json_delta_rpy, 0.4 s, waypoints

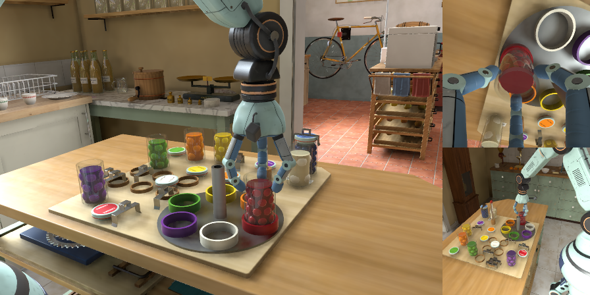R 421 -239 106, 0 0 -100, 17 99 0, 51, tips 0 -34 146, 31 18 146, -27 15 146. Base. Camera -143 -511 366, 81 51 -30, 52 -85 -4

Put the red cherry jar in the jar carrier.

{"arm": {"position": {"x": 0.0, "y": 0.3, "z": -8.4}, "rotation": {"roll": 0.4, "pitch": 0.1, "yaw": -0.1}, "grip": 0.26, "thumb": {"thumb_x": 0.0, "thumb_y": 12.7, "thumb_z": -3.7}, "index": {"index_x": -16.8, "index_y": -9.4, "index_z": -5.7}, "middle": {"middle_x": 15.8, "middle_y": -9.3, "middle_z": -6.5}}, "base": {"forward": 0.6, "left": 0.6, "turn_left": 0.0}}
